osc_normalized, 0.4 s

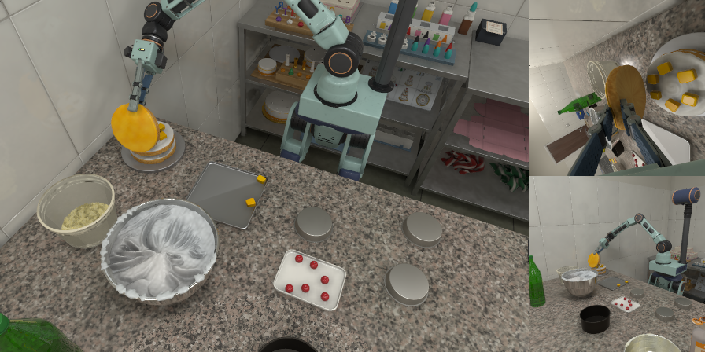R 427 -509 1078, 82 12 -56, -56 -7 -83, 17. Base. Camera 1096 137 1784, -61 -22 -76, -37 93 3

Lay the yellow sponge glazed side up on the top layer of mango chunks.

[-0.244, -0.031, -0.156, 0.018, -0.118, 0.002, 0.77, 0.000, 0.000, 0.000]
